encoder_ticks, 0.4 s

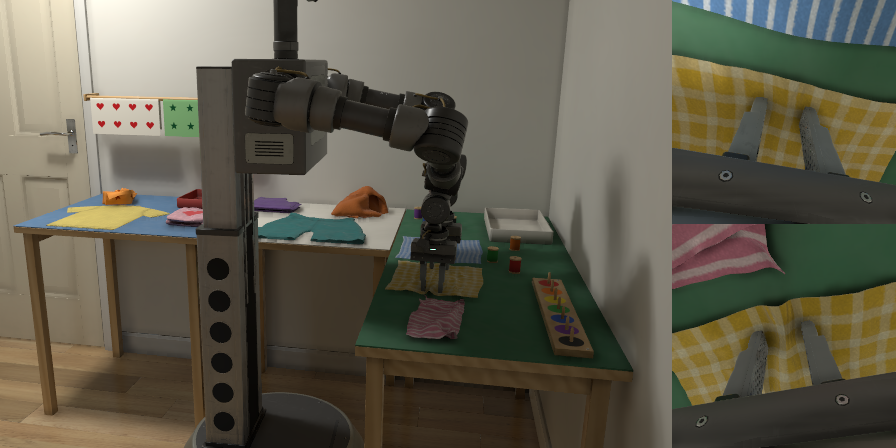R joints 82 8 -121 96 -59 -11 95, 444 -86 773, 0 0 -100, -99 14 0, 33. L joints 82 9 -121 92 -58 -9 75, 467 101 773, 0 0 -100, 99 -14 0, 32. Torso joints 765. Base. Camera 398 -1638 1332, -13 96 -25, 99 13 1
2979,2135,673,3136,1376,1922,3131,33,2986,2154,668,3098,1388,1948,2899,32,765,0,0,2048

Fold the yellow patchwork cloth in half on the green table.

2977,2135,672,3133,1378,1922,3127,28,2983,2157,669,3095,1393,1951,2893,28,765,0,0,2048
